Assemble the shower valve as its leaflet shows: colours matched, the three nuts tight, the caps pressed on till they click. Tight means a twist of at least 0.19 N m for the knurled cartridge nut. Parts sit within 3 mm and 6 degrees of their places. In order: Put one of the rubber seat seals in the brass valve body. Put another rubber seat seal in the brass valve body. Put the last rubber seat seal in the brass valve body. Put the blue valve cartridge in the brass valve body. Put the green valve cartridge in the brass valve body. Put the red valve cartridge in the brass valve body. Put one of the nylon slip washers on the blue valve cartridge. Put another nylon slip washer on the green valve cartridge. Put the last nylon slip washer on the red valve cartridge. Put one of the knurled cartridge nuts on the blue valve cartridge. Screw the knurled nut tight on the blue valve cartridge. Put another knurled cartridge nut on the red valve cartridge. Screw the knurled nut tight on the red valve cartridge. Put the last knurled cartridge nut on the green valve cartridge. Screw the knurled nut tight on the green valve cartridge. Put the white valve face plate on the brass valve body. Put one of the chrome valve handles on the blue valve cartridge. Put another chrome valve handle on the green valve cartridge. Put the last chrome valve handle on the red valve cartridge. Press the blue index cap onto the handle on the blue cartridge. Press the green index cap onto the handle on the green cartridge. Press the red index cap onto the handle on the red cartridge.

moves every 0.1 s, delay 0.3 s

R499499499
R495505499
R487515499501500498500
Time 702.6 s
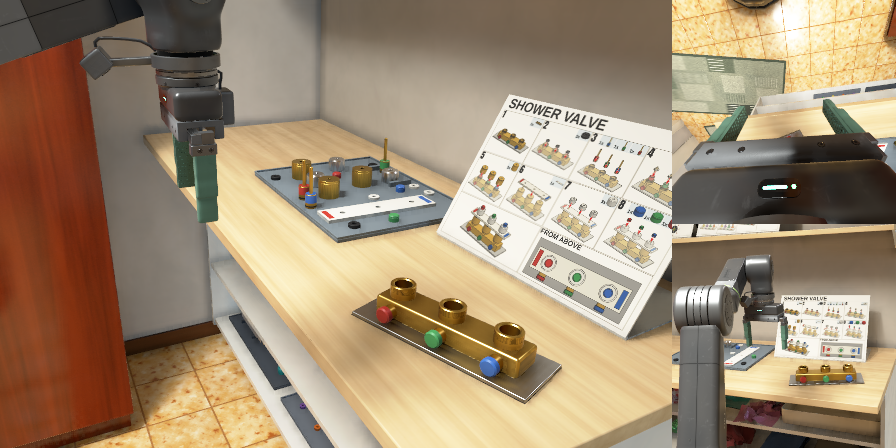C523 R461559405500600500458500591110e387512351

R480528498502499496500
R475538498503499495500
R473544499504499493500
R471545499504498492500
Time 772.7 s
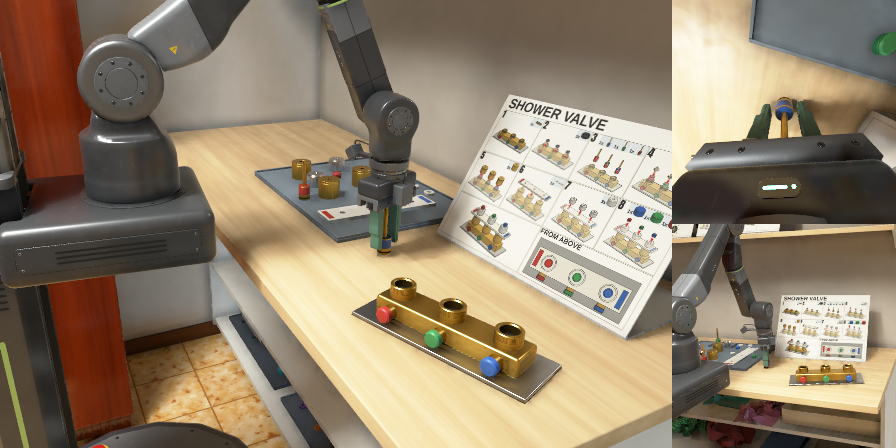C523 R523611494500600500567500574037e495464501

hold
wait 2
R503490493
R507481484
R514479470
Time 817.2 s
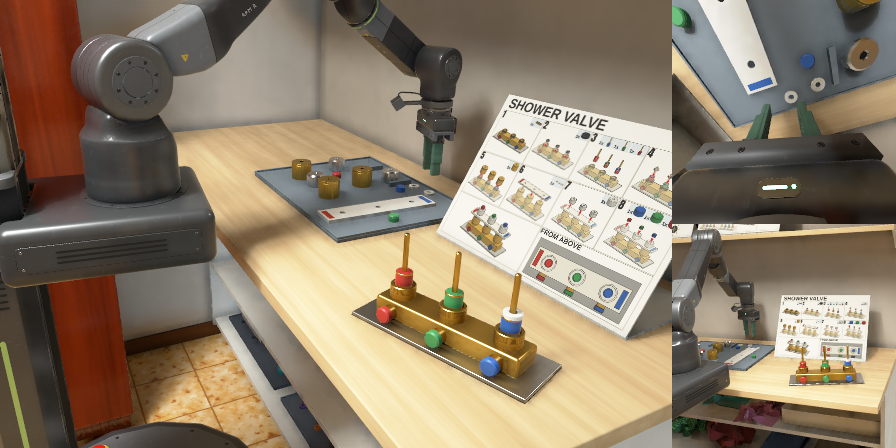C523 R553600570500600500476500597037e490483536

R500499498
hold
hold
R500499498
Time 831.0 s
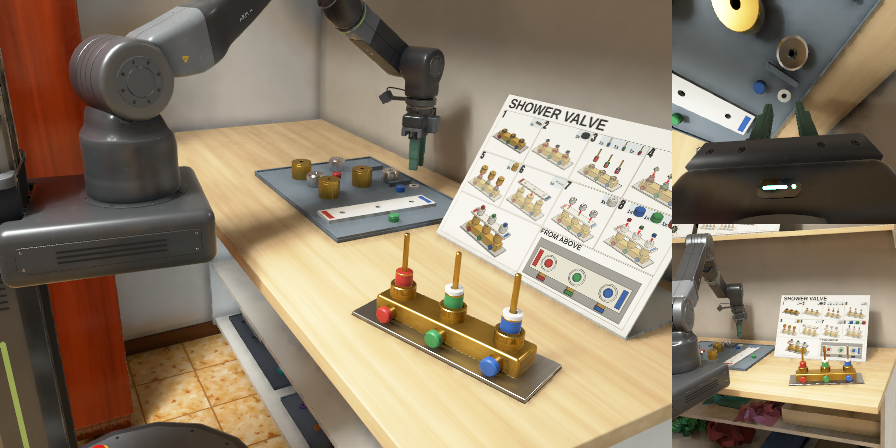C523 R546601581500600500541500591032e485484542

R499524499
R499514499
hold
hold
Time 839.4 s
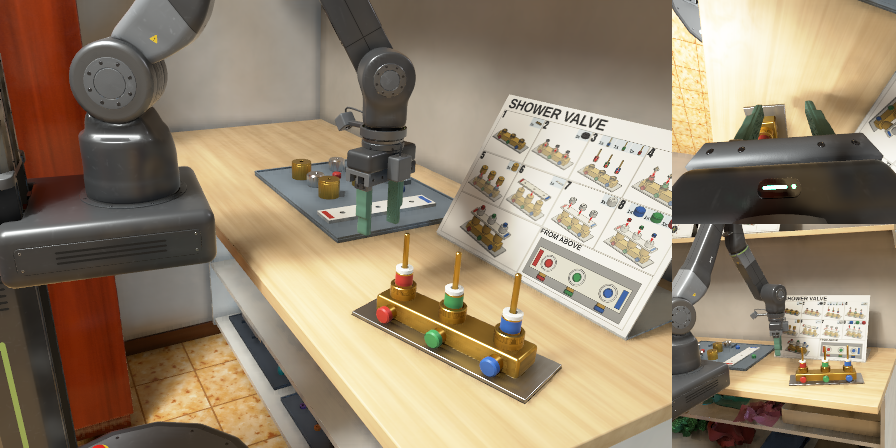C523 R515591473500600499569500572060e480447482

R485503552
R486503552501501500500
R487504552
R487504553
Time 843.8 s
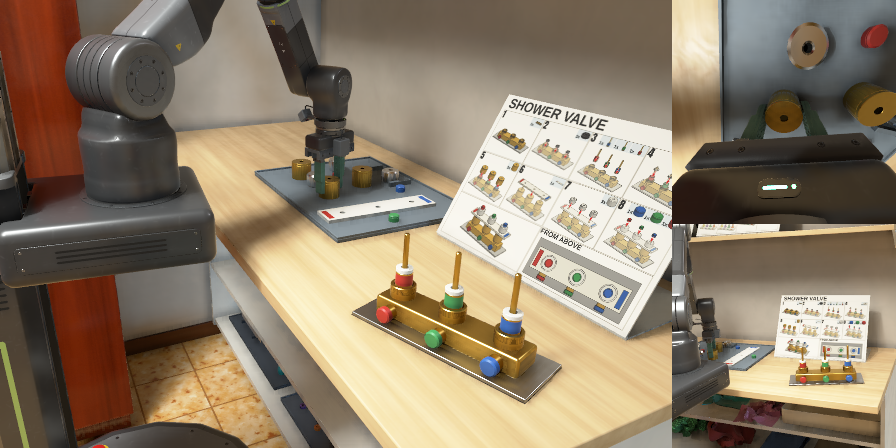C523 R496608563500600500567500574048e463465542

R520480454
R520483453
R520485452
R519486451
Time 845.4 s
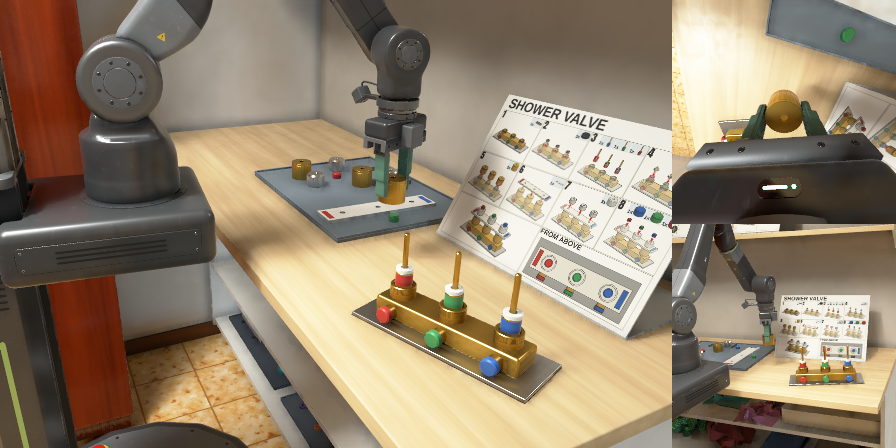C523 R526583485500600500568500573048e477446489

R520490452
R521490452
R520490452
R520490452
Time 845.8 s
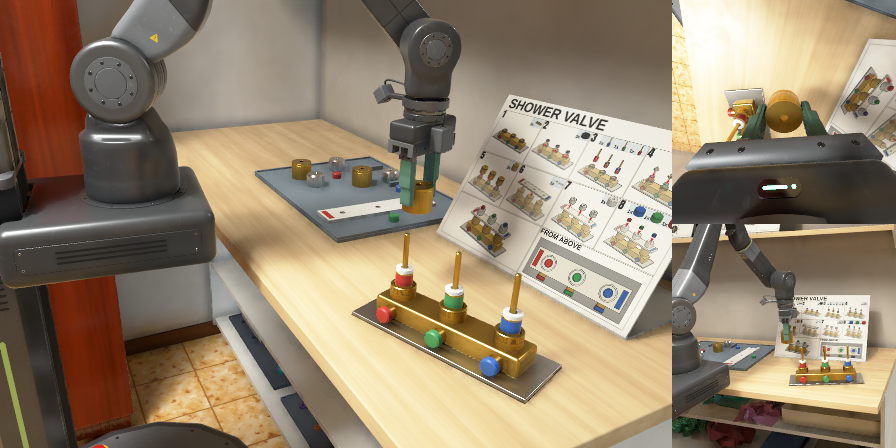C523 R535579464500600500568500573048e480447477

R520490452
R520491452
R519492452
R519492452
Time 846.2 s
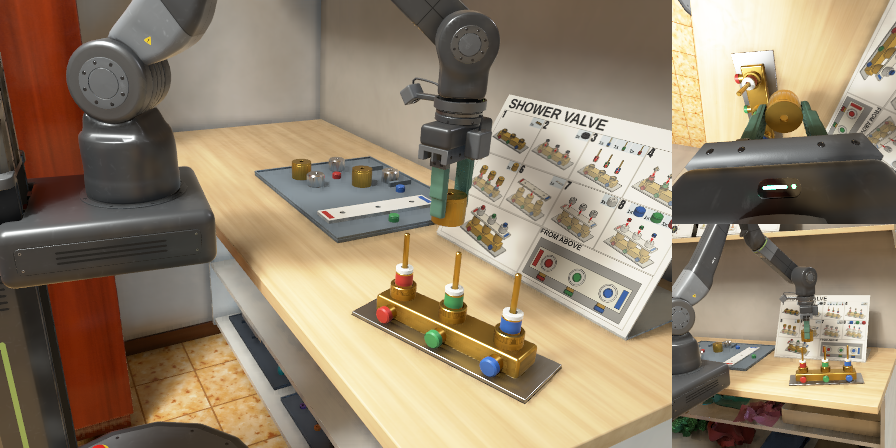C523 R544575440500600500568500573048e484450466

R519493453
R519495455
R515499463
R510502473
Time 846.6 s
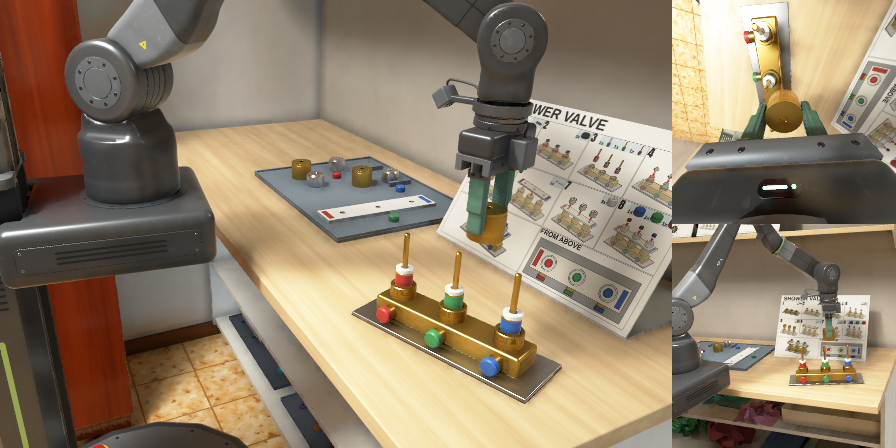C523 R552573421500600500568500573048e488455455

R504501487
R500499497500501499500
R499498501
R499499501500500500500
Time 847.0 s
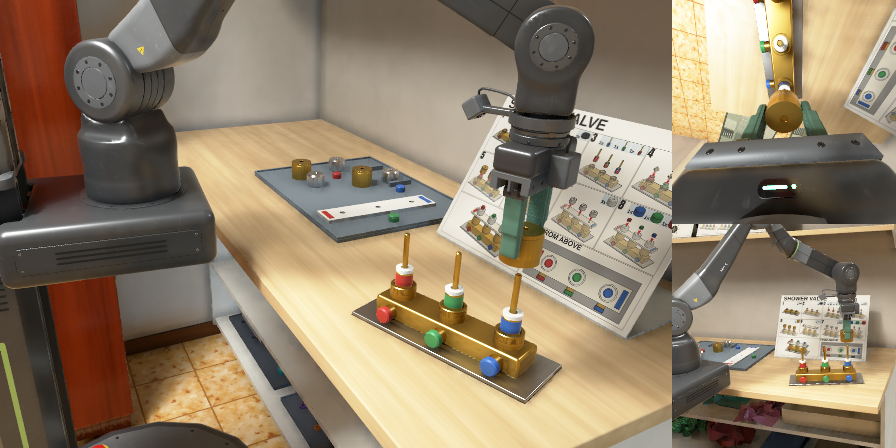C523 R556574409500600500568500573048e492460448

hold
R499501501
R499511502
R499523503
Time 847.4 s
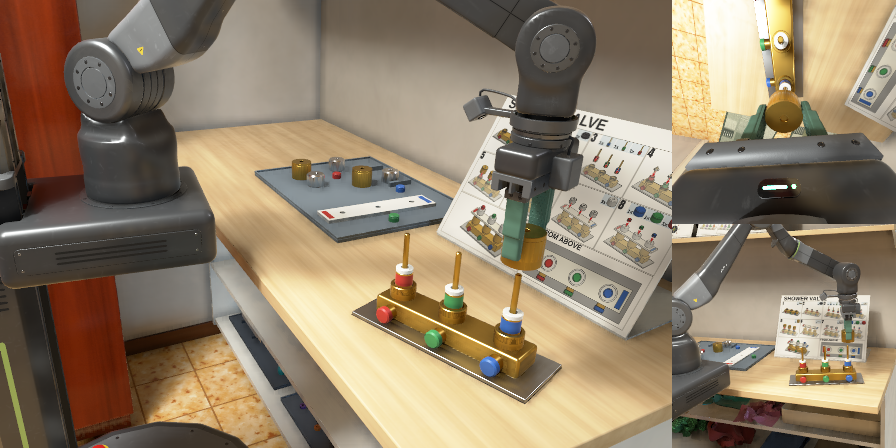C523 R557574409500600500568500573048e492460448

R499528502
R499526501
R499522501
R499519501
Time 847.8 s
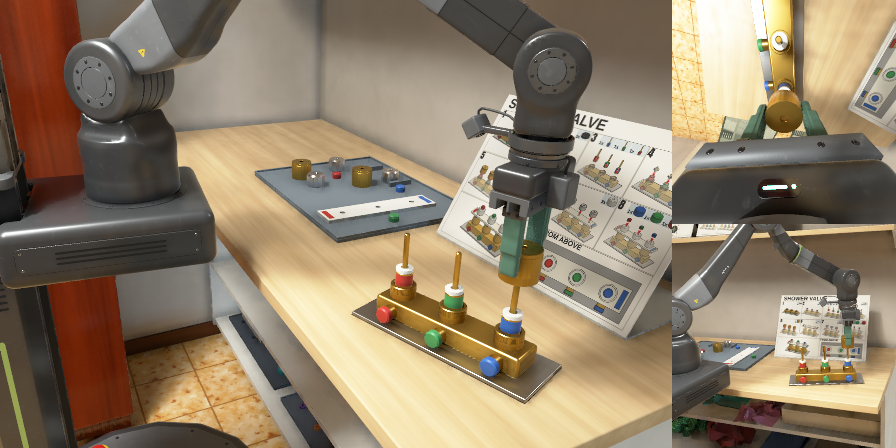C523 R557582409500600500568500573048e496465447

R498520500
R498524500
R499520500
R499513501
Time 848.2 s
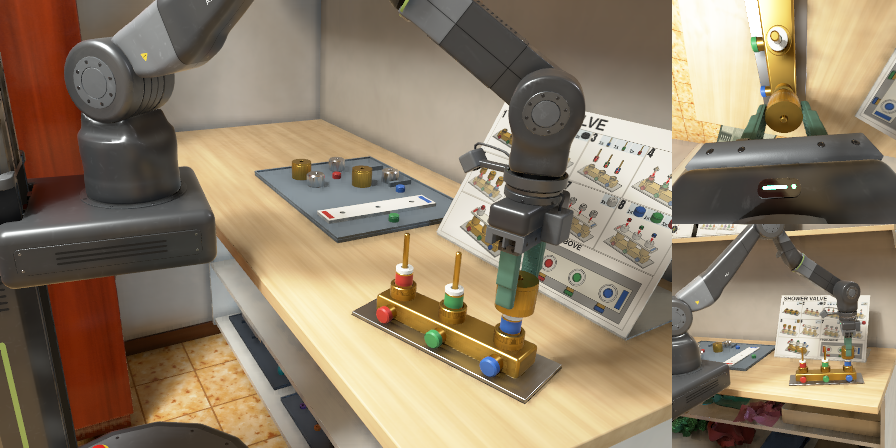C523 R557592409500600500568500573048e500470446

R499505501
hold
hold
R499501500500520500500
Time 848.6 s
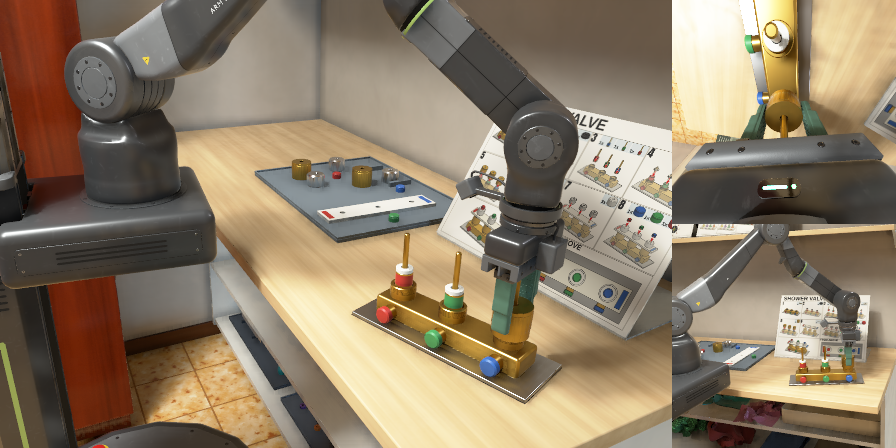C523 R557599409500600500568500573047e502474445

R499501500500540500500
R499501500500548500500
R499501500500549500500
R499501501500549500500
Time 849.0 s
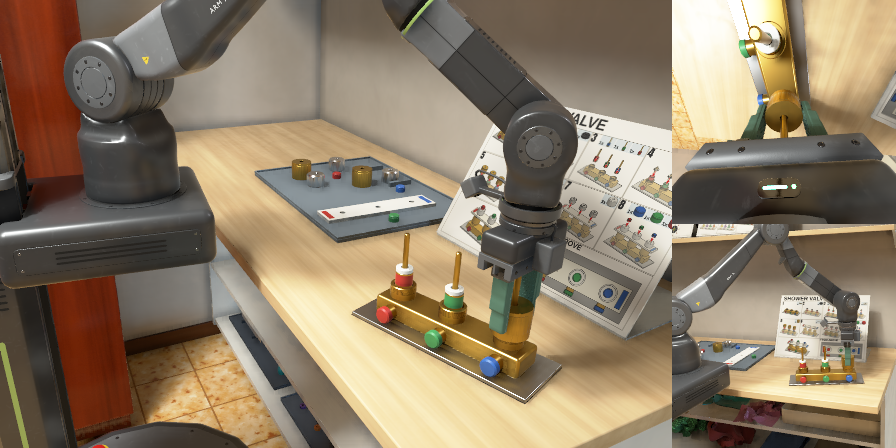C523 R557599409500600500590500543048e502474445

R499501501500549500500
R499501501500549500500
R499501500500549500500
R499501500500548500500
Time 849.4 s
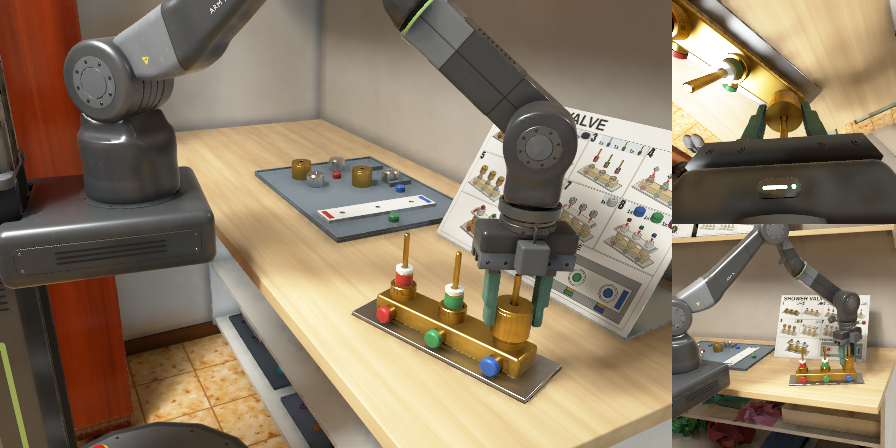C523 R557599409500600500598500481048e502474445

R499501500500548500500
R499501500500549500500
R499501500500549500500
R500501500500544500500
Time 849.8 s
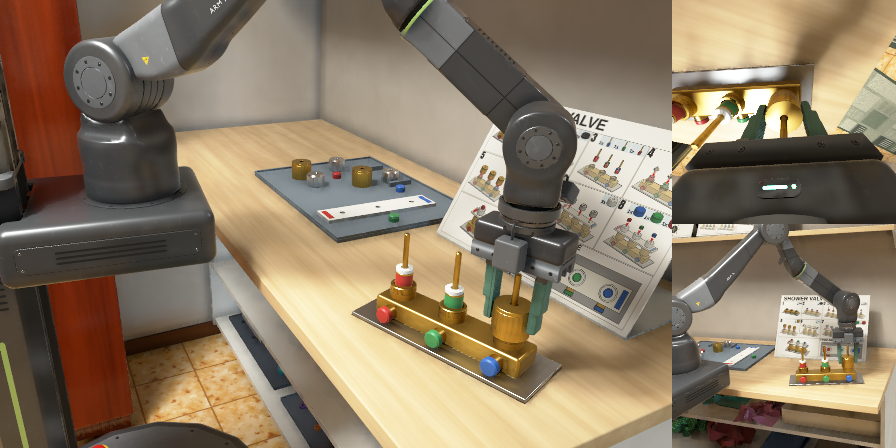C523 R557599409500600500554500416048e502474445

R500501500500537500514
R500501500500523500508
R500501500500509500500
hold
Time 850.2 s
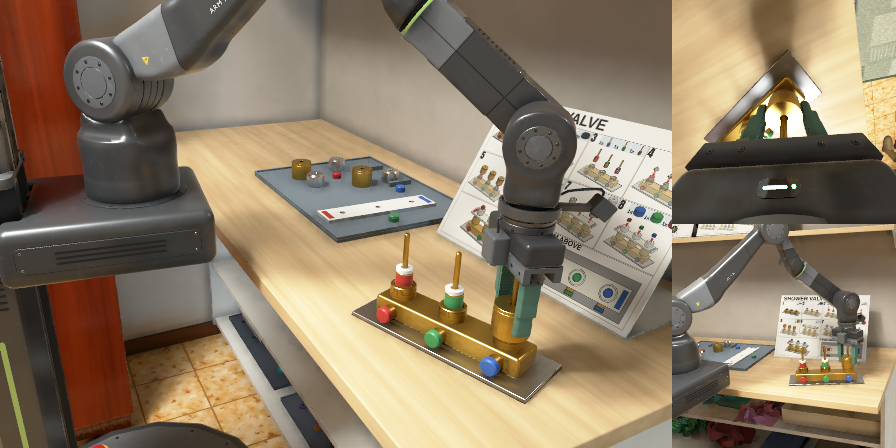C523 R557599410500600500502500400048e502474445

hold
hold
R498499501500496500500
R498499501500477500500
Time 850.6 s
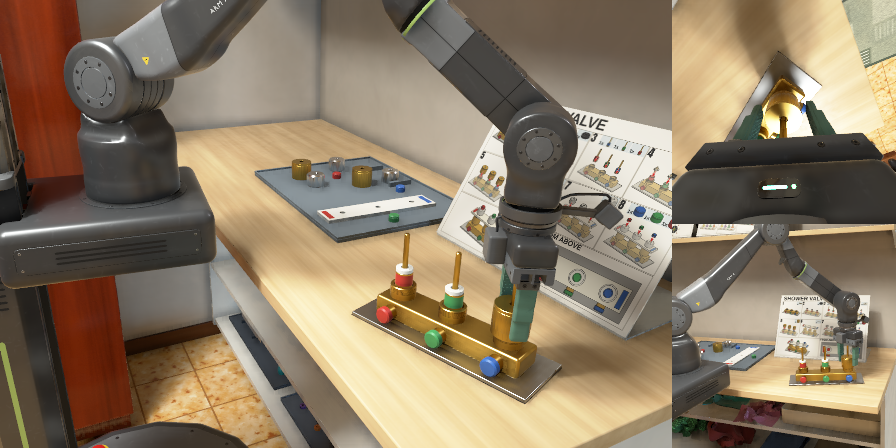C523 R557600409500600500495500400056e503474445

R498499501500457500500
R499499501500448500500
R499499501500446500500
R499499500500446500500
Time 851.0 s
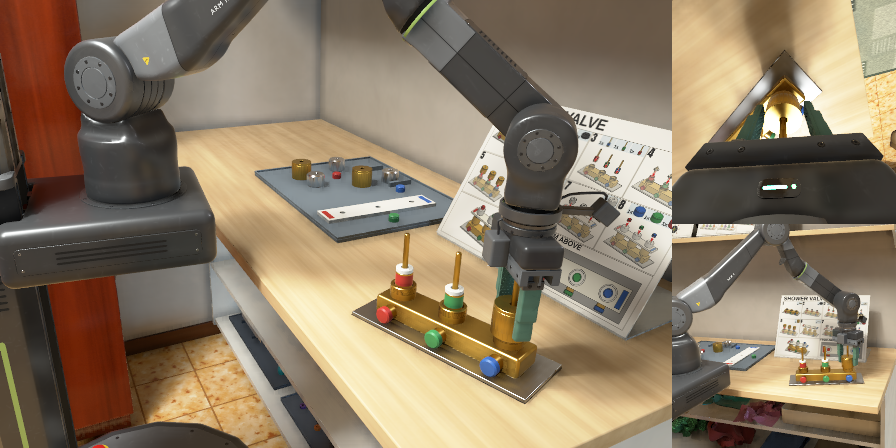C523 R557600409500600500527500404056e503474445

R499499500500446500500
R499498500500445500500
R499499501500445500500
R498499501500446500500
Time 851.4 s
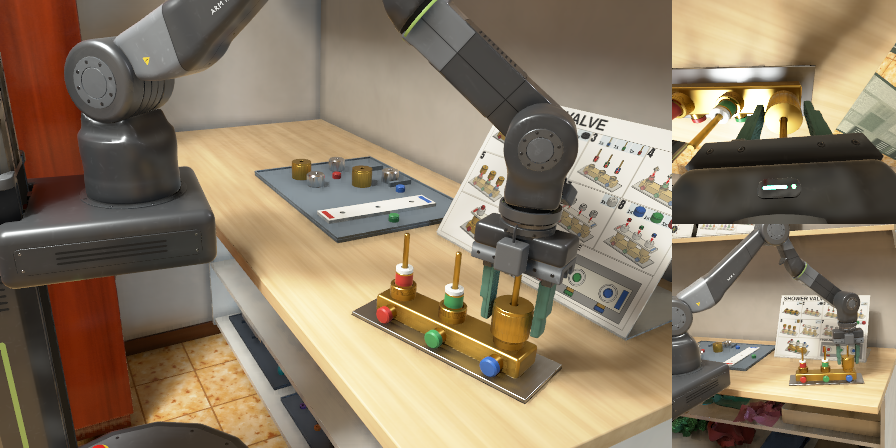C523 R557599409500600500588500453056e503474445

R498499500500446500500
R499498500500446500500
R499499500500446500500
R499499501500445500500
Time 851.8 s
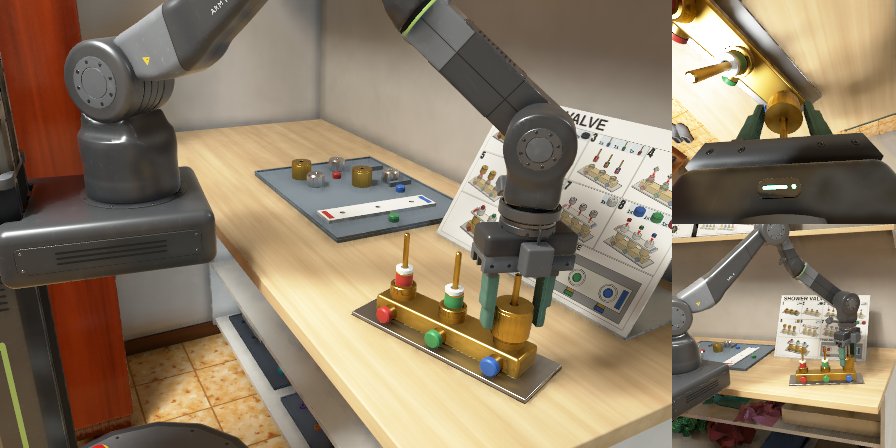C523 R557599410500600500595500533056e503474445

R499499501500445500500
R499499501500446500500
R499499500500446500500
R499499500500446500500
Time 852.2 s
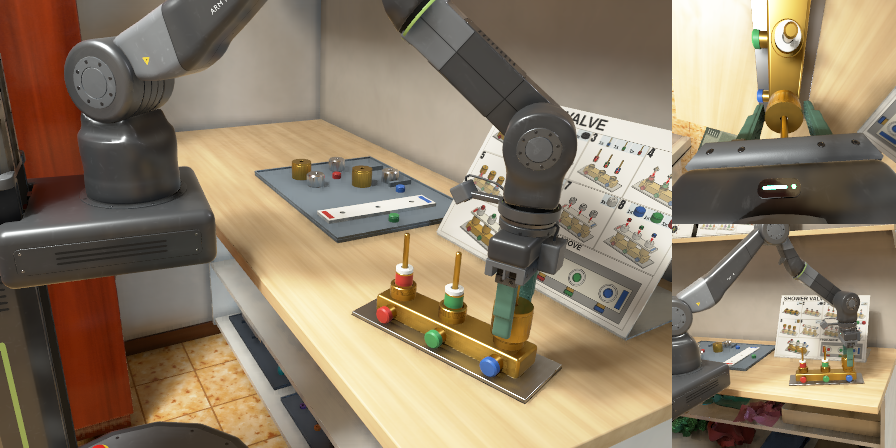C523 R557599410500600500531500595056e502474445

R499499500500446500500
R499499501500445500500
R499499501500445500500
R499499501500446500500
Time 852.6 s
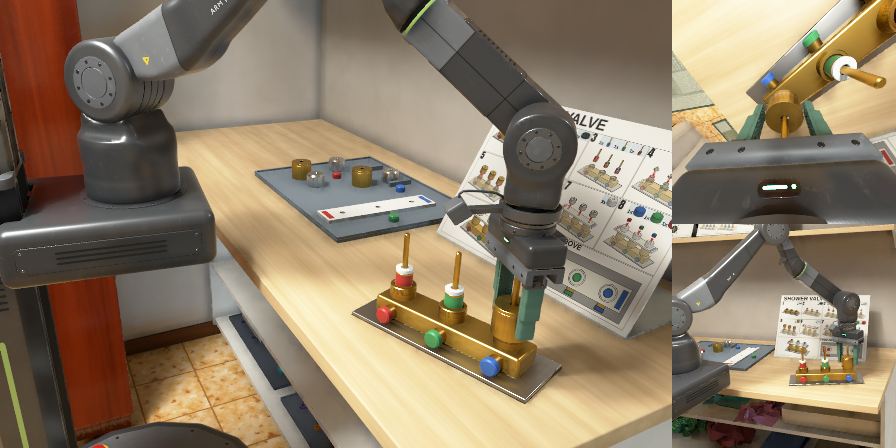C523 R557599409500600500462500592056e503474445

R498499500500446500500
R498499500500446500500
R499498500500446499500
R499498501500445499500
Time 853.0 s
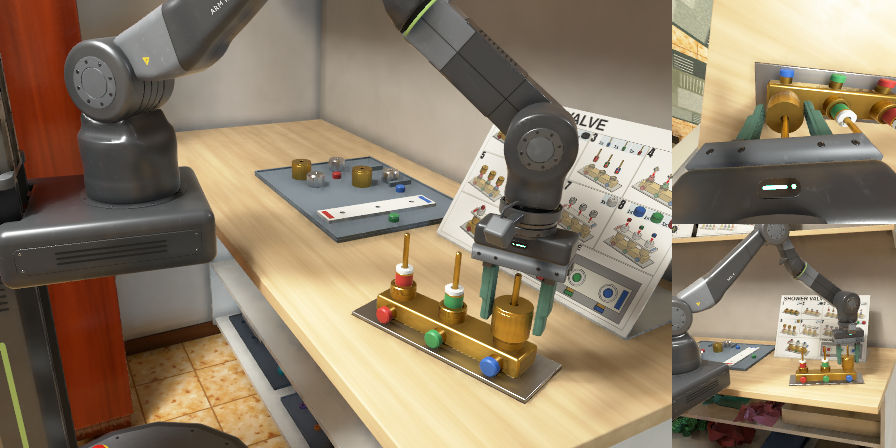C523 R557599410500600500407500536056e503474445

R499499501500445500500
R499499501500446500500
R499499500500450500500
R499499500500468499500
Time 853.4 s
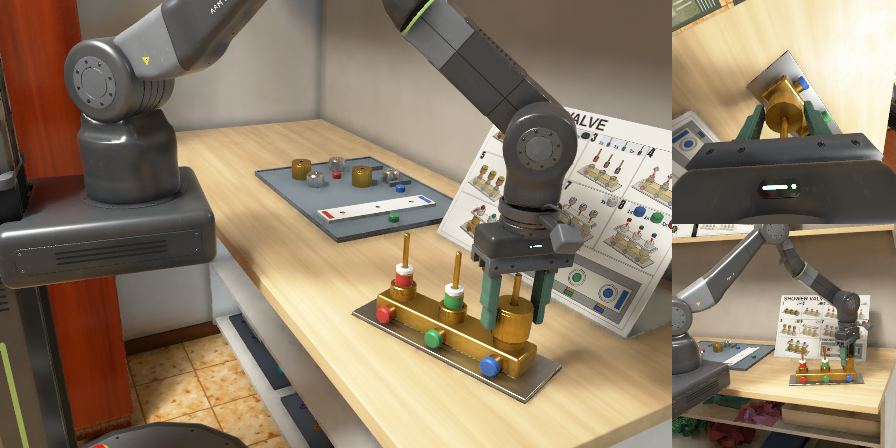C523 R557599410500600500415500447056e502474445

hold
R498499500500498500500
R498499500500500500483
R499499501
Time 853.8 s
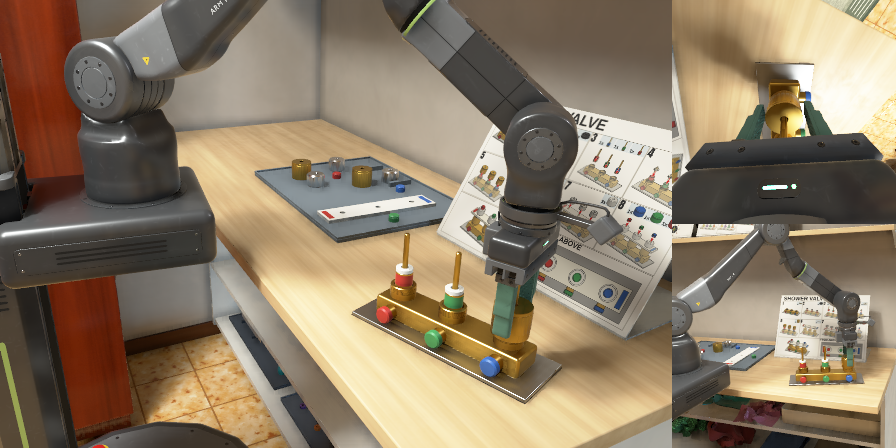C523 R557599409500600500441500419056e502474445

hold
hold
hold
hold
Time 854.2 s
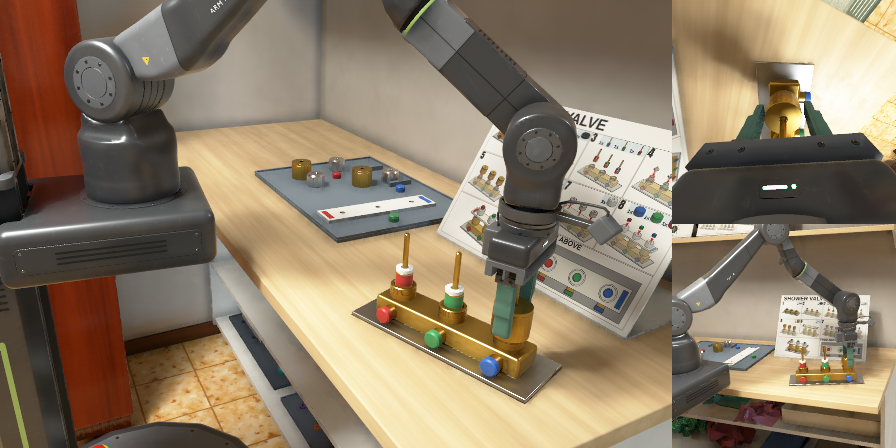C523 R557599410500600500441500419056e502474445

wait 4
R498499502
hold
hold
R498498502500523500500
R498499502500546500500
R498499502500556500500
R498499502500557500500
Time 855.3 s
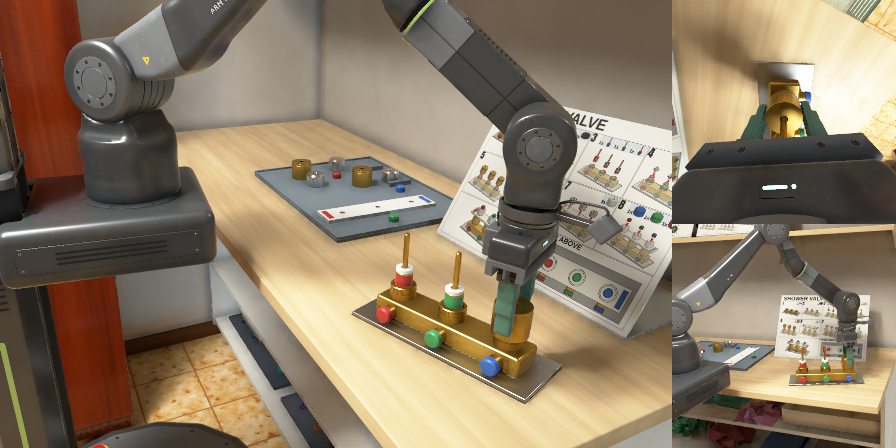C523 R557599410500600500438500421048e502474445

R498499502500556500500
R498499502500556500500
R498499502500556500500
R498499502500556500500
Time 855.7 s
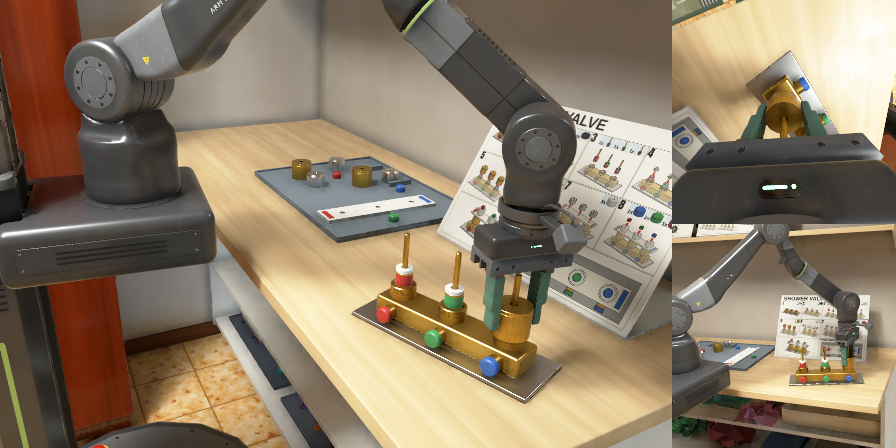C523 R557599409500600500400500501048e502473445

R498499502500557500500
R498499502500557500500
R498499502500556500500
R498499502500556500500
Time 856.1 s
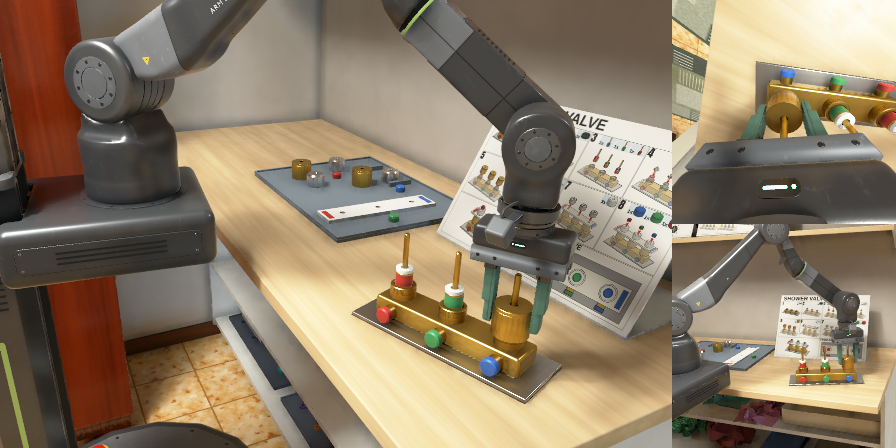C523 R557599409500600500434500575048e502473445

R498499502501557500500
R498499502501557500500
R498499502501556500500
R498499502501556500500
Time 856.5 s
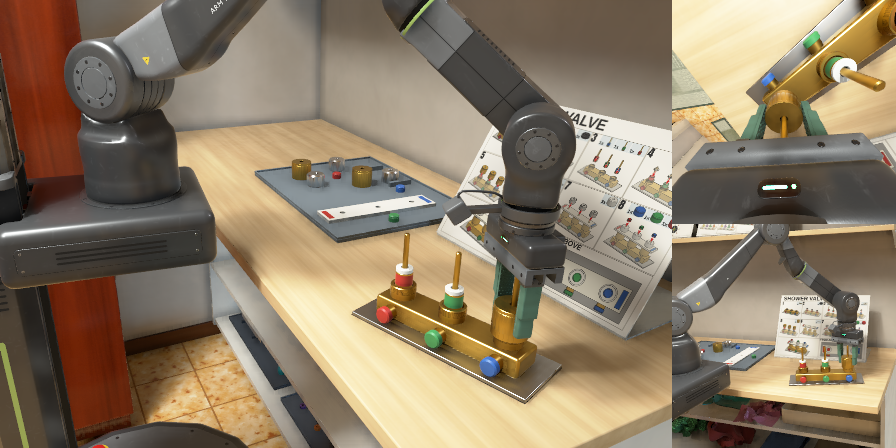C523 R557599410500600500501500600048e502473445

R498499502501556500500
R498499502500557500500
R498499502500557500500
R498499502500556500500
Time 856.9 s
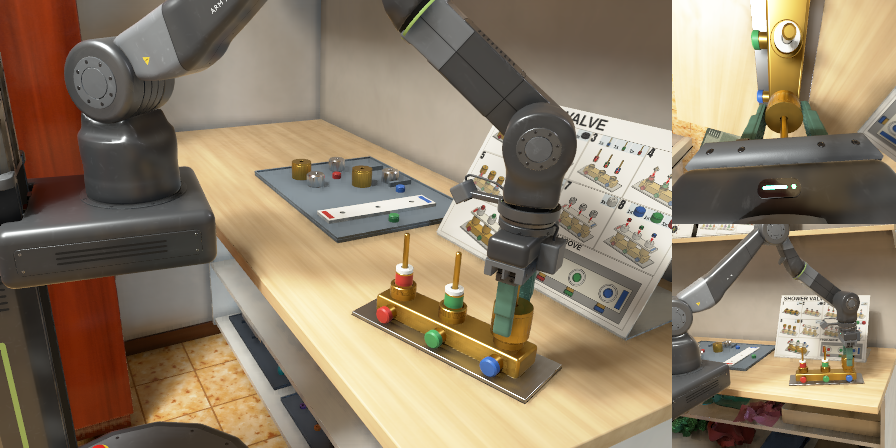C523 R557599410500600500575500567048e502474445

R498499502500556499500
R498499502500557499500
R498499502500557499500
R498499502500556500500
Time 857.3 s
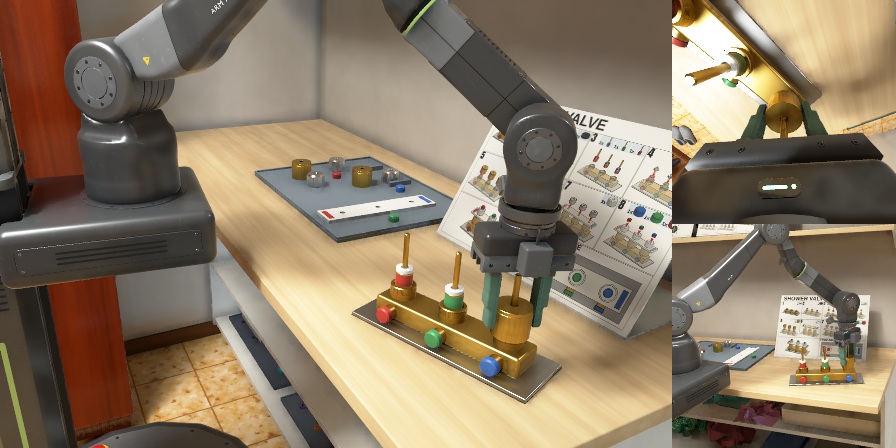C523 R557599410500600500599500490048e503474445

R498499502500556500500
R498499502500555500500
R498499502500549500500
R498498502500540500514
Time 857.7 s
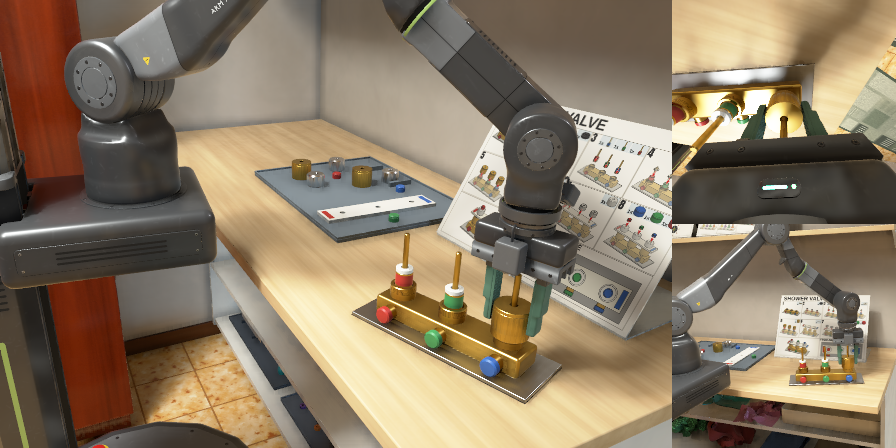C523 R557599410500600500559500419048e503474445

R498498502500523500508
R498498502500508500500
hold
hold
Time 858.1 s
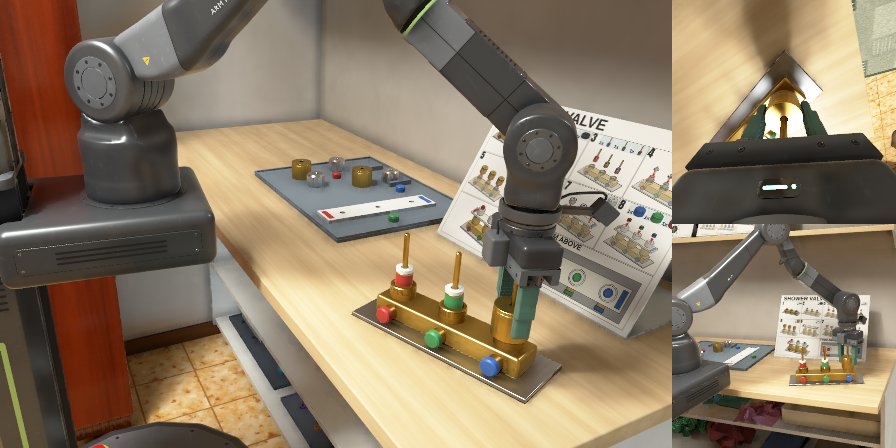C523 R557599410500600500498500400048e503474445

hold
R499500500500497500500
R499500500500478500500
R499499500500457499500
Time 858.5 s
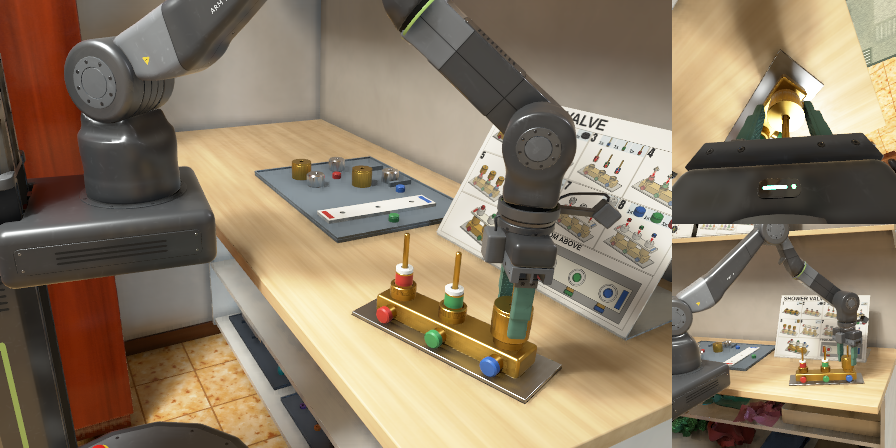C523 R556599410500600500495500400056e502474445

R499499500500447499500
R499499501500446500500
R499499501500446500500
R499499501500446500500
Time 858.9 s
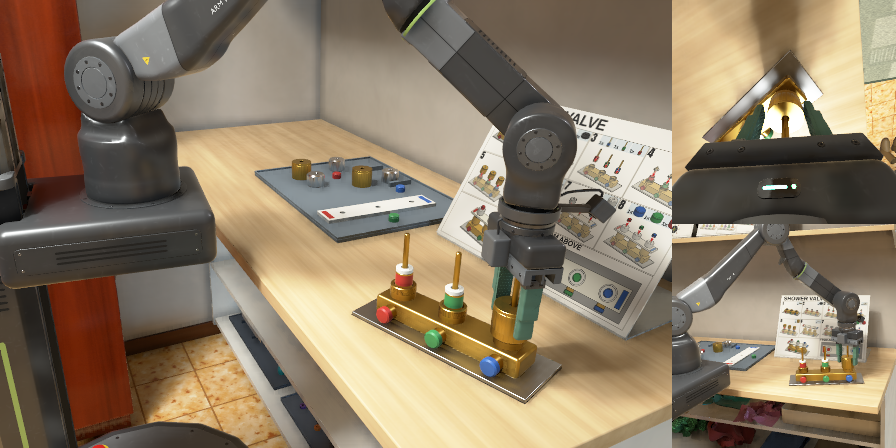C523 R556599410500600500546500411056e502474445

R498499500500446500500
R499499500500445500500
R499499500500445500500
R499499501500446500500
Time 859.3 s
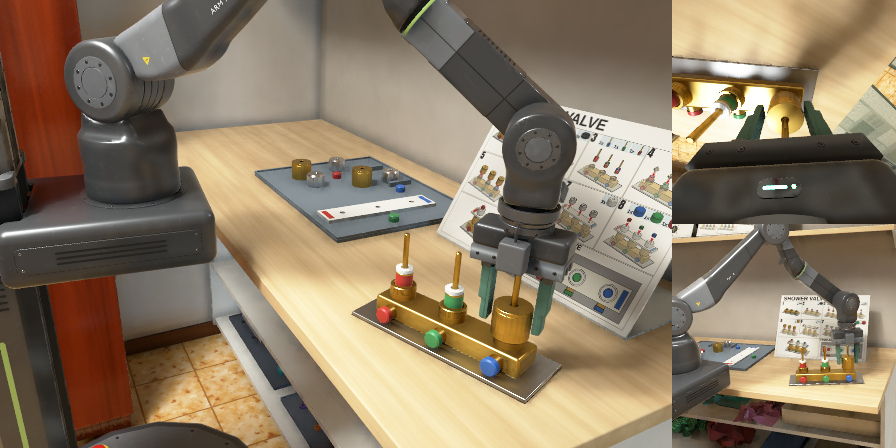C523 R557599410500600500593500463056e503474445

R498499501500446500500
R499499500500446499500
R499499500500446499500
R499499500500445500500
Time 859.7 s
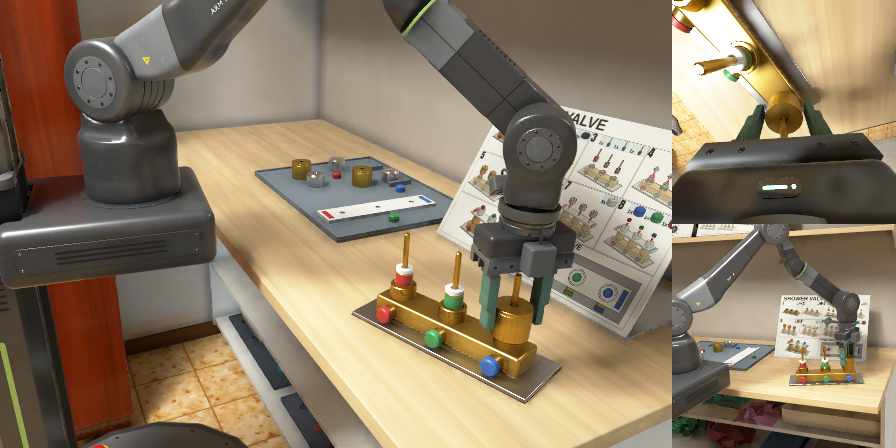C523 R556599410500600500591500542056e503474445

R499498501500445500500
R499499501500446500500
R498499501500446500500
R499499500500446500500
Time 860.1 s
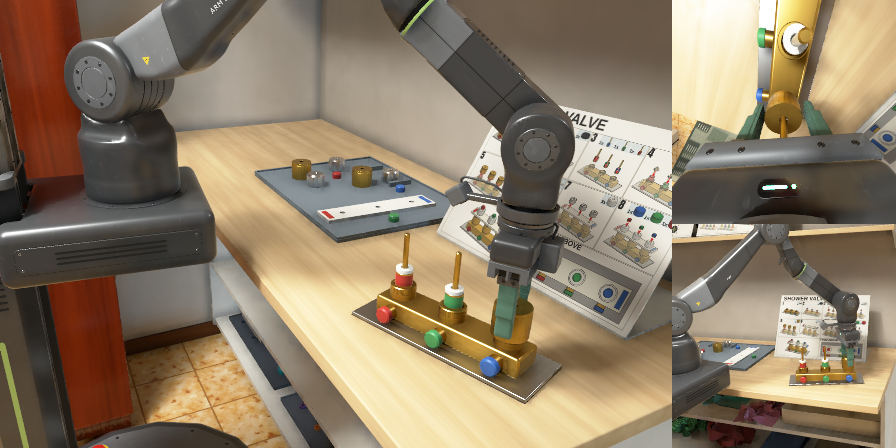C523 R557599410500600500531500595056e502474445

R499499500500445500500
R499499500499445500500
R499499501499446499500
R499499501500446499500
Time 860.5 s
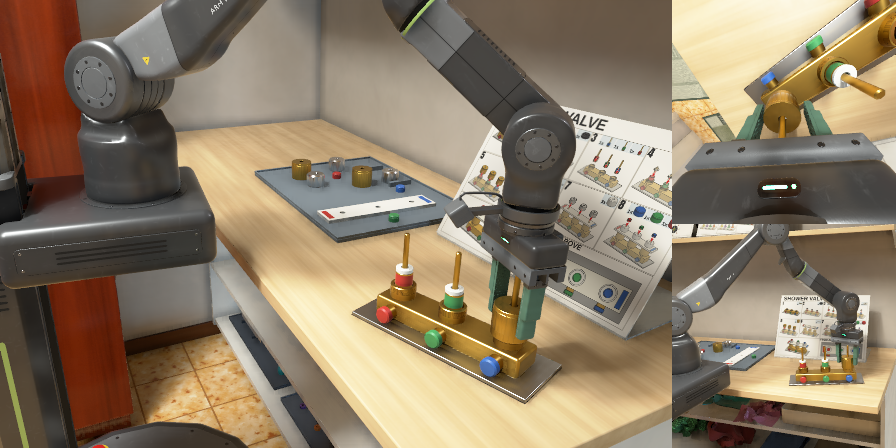C523 R557599410500600501453499588056e503474445

R498499500500446500500
R499499500500446500500
R499499501500445500500
R499499501500445500500
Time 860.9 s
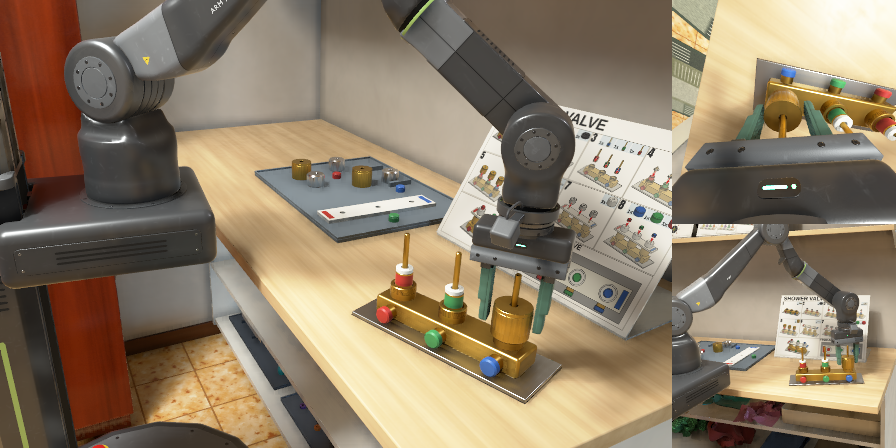C523 R556599410500600500403500526056e502474445

R499499501500446500500
R499499500500450500500
R499499500500468500500
hold
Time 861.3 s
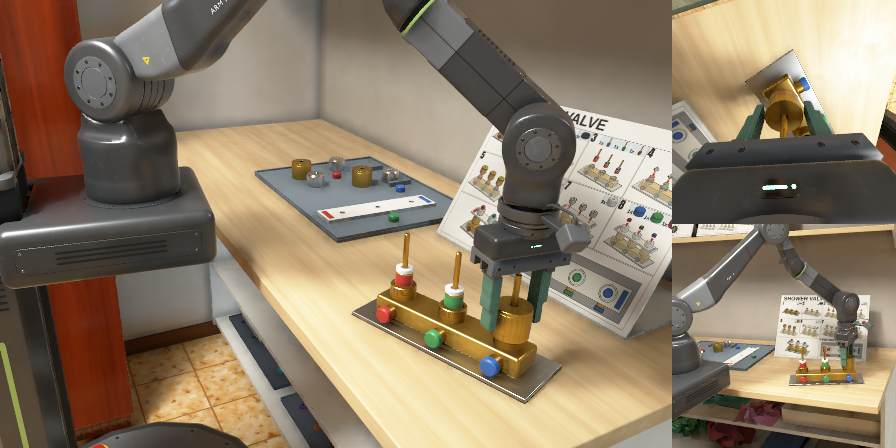C523 R556599410500600500415500447056e503474445

hold
R498499501500500499483
hold
hold
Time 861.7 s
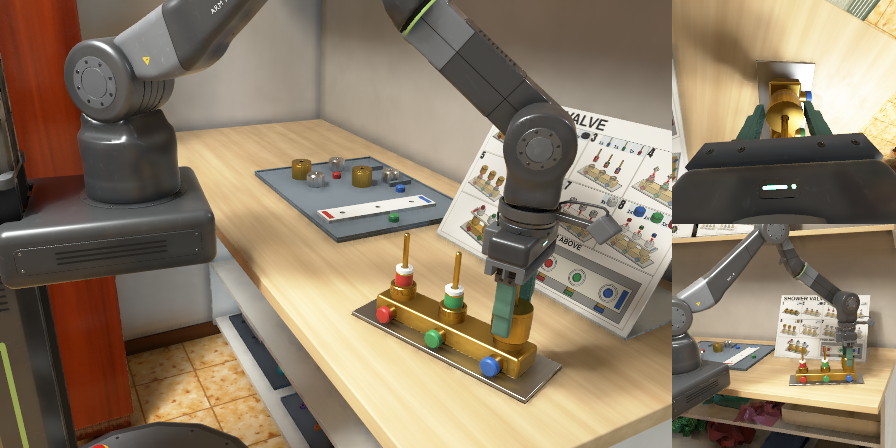C523 R557599410499600500441500419056e503474445

hold
hold
hold
hold
